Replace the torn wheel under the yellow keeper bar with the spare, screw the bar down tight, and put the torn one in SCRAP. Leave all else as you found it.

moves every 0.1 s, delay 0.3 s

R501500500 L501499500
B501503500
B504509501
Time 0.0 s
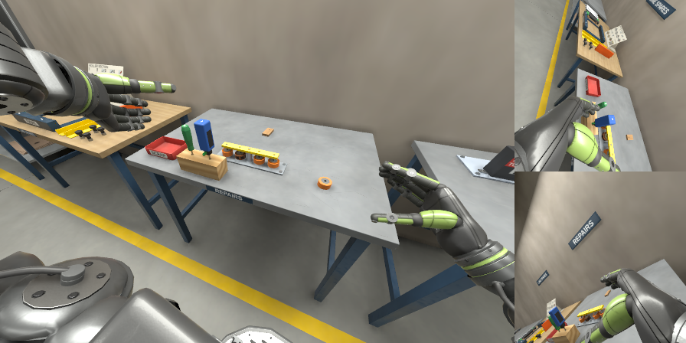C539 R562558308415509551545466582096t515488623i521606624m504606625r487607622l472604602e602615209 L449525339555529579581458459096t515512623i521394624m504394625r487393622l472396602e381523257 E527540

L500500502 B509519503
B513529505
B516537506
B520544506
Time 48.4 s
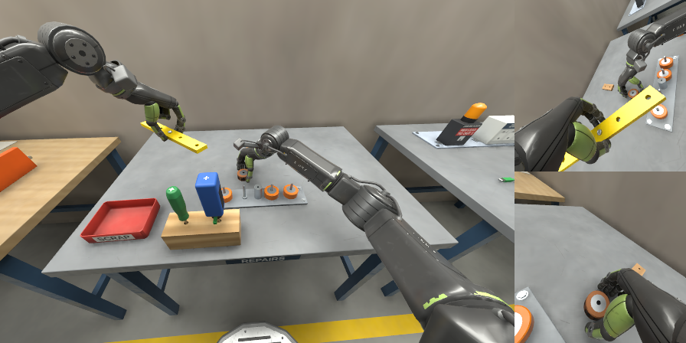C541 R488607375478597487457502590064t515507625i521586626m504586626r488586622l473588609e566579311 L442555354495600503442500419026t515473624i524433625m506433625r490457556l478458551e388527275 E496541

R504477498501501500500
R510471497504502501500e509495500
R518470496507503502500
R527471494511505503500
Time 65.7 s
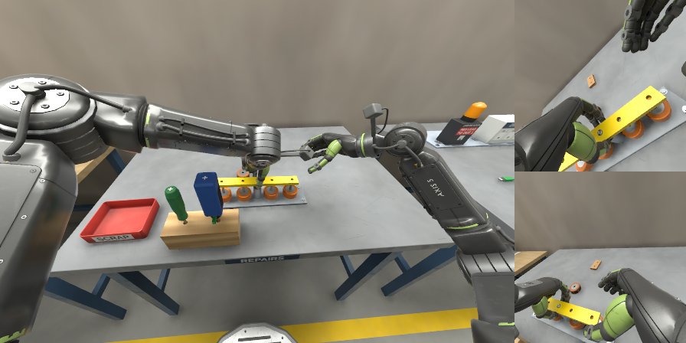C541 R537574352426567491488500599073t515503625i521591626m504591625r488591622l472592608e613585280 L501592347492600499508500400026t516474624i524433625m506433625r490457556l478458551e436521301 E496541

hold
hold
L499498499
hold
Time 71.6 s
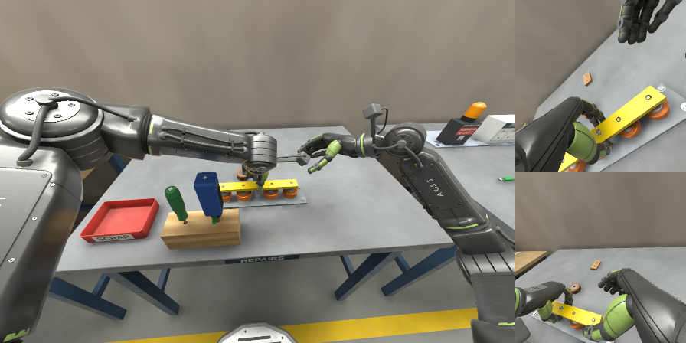C541 R537574352426567491488500599073t515503625i521591626m504591625r488591622l472592608e613585280 L501597347494600498508498400031t516477624i524431626m506431625r490457556l478458551e435525302 E496541

Li500501500r500500503l500500502
Lm500501500r500500502l500500502
L499497499t500507500i500493500m500493500r500500502
L499495499r500500502
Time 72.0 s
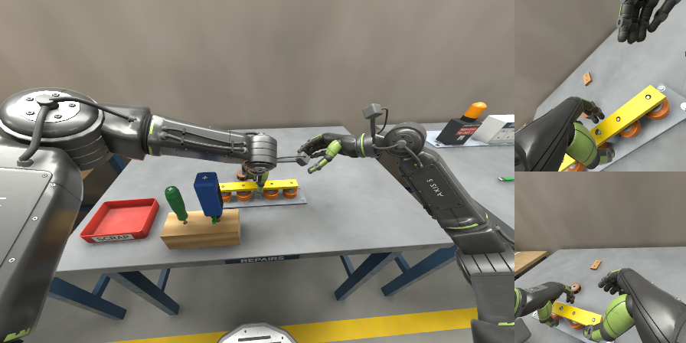C541 R537574352426567491488500599073t515503625i521591626m504591625r488591622l472592608e613585280 L501597347494600498508498400052t516487624i524420626m506420625r490460561l479461555e435525302 E496541

L499491499r500500502l501500502
L499486499r500500502
L499483499r500500502
L499482499l500500501
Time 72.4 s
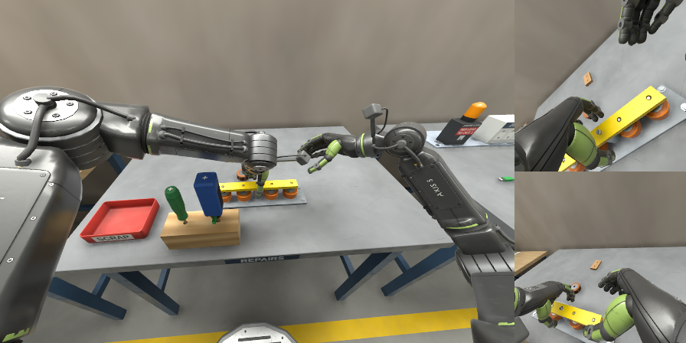C541 R537574352426567491488500599073t515503625i521591626m504591625r488591622l472592608e613585280 L501596347494600498508498400063t515492624i524414626m506414625r490460563l478461557e435525302 E496541

L499484499r500500501
L499489499
L499494499
hold
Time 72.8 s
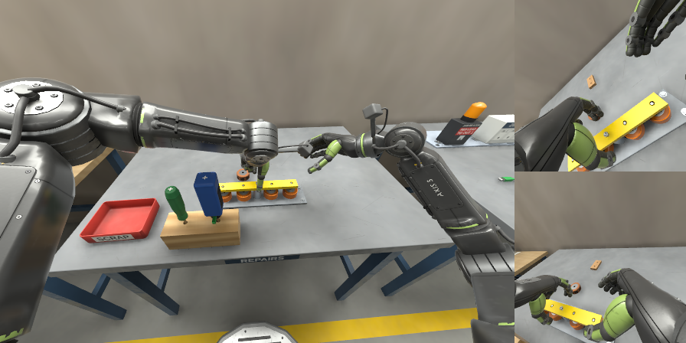C541 R537574352426567491488500599073t515503625i521591626m504591625r488591622l472592608e613585280 L501589347495600498508499400065t515493624i524413626m506413625r490460566l479461559e434522301 E496541

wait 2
Li500499500
Lt500504500i499494500m500497500r500500503l501500501
Lt500511501i498491501m499490501r499499525l501502514
Lt500516499i498485499m498484500r497474550l499490538
Lt500515498i498487498m498484500r497447552l494460547
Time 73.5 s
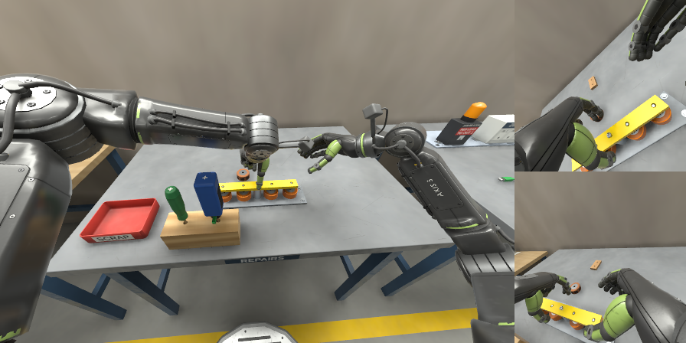C541 R537574352426567491488500599073t515503625i521591626m504591625r488591622l472592608e613585280 L501587347494600498508498400065t515493624i524413626m506413625r490460566l479461559e434521300 E496541

Li499491498r498436530l491439531
Lr500462508l494444506
Lr501482498l498469493
Lr500492498l500488494
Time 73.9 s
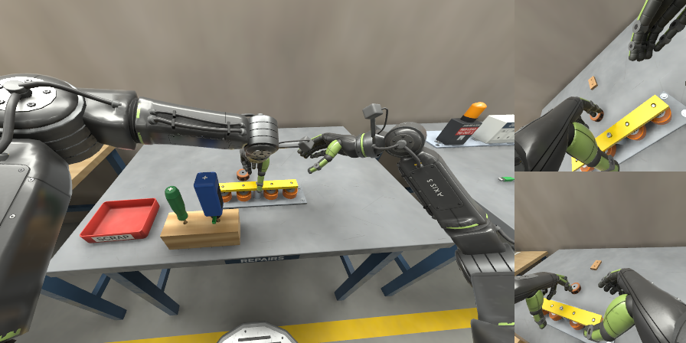C541 R537574352426567491488500599073t515503625i521591626m504591625r488591622l472592608e613585280 L501587347494600498508498400095t515508624i522398625m505398626r488439615l478453597e434521300 E496541

L500496497501500500500t500488501i500512501m500512499r500509499l501508504e501495498
L501493493503500499500r500511500l501507504e500493497
L502487487505500498500t500485501i500514501m500511500r500512500e497490495
L502481481507500496500t500495500i500501500m500501500r500503500l500504502e494486492
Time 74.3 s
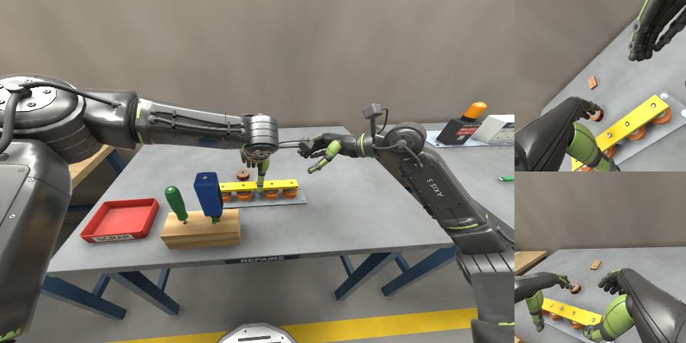C541 R537574352426567491488500599073t515503625i521591626m504591625r488591622l472592608e613585280 L501587347494600498508498400096t515512623i521394624m504394626r488397622l472397603e434521300 E496541

L503474474509500495500t500484501i500508501m500505501r500502500l500504502
L503468468511501494500t500495500i500501500m500502500
L501465466511501494500t501486500i500508500m500505500
L498465466510500495500t500502500i500499500m500501500r500501500
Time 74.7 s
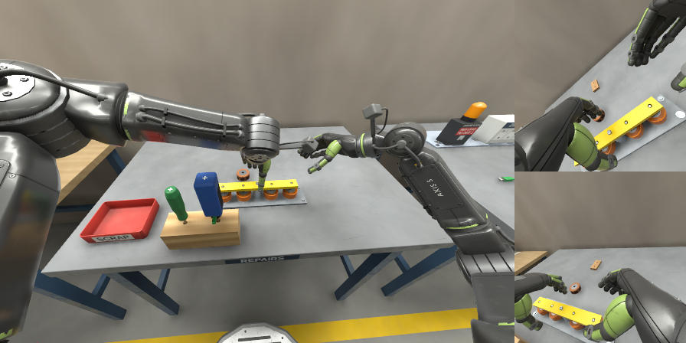C541 R537574352426567491488500599073t515503625i521591626m504591625r488591622l472592608e613585280 L502582343498600505508505400075t515498624i521408626m504406625r488409622l472405607e432516298 E496541

L493467467507500496500t500506500i500499500m500502500
L488468468504501497500e484480479
L481471472
L475474475497501500500
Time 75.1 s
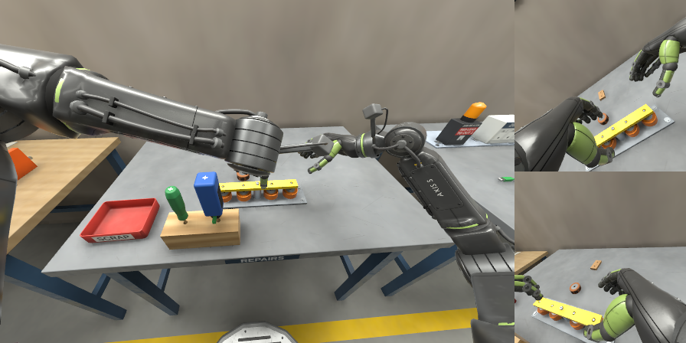C541 R537574352426567491488500599073t515503625i521591626m504591625r488591622l472592608e613585280 L504568330506598521508521403060t515487625i521413626m504410625r488410622l473410609e428507292 E496541

L469478480492501502500
L464483486489500504500
L464489491487500505500
L468493495488501504500
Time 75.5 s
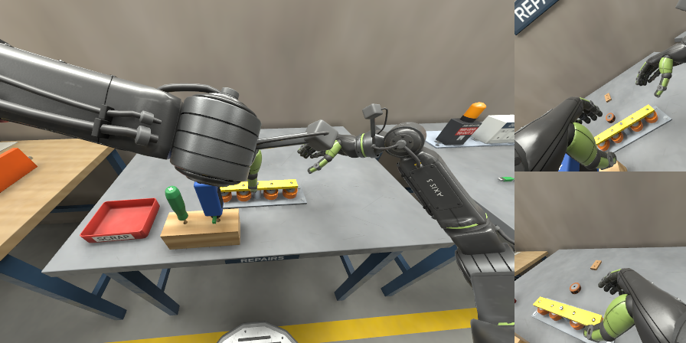C541 R537574352426567491488500599073t515503625i521591626m504591625r488591622l472592608e613585281 L496556318509597524508523403069t515495625i521411626m504411625r488410622l473410609e418501283 E496541

L475496497490501503500
L483497498493500503500
L490498499496500502500
hold
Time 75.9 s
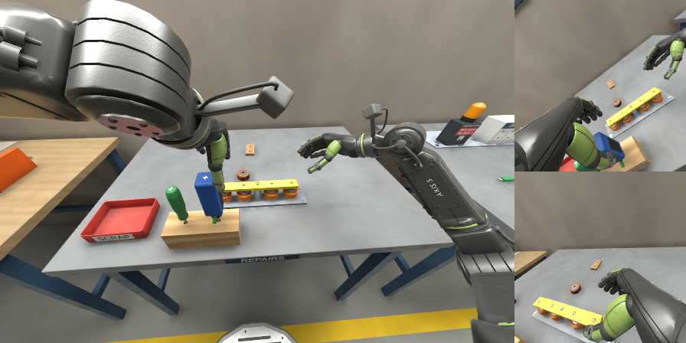C541 R538574353426567491488500599073t515503625i521591626m504591625r488591622l472592608e613585281 L482551313503600507506507400069t515495625i521411626m504411625r488410622l473410609e405503276 E496541

hold
hold
hold
hold
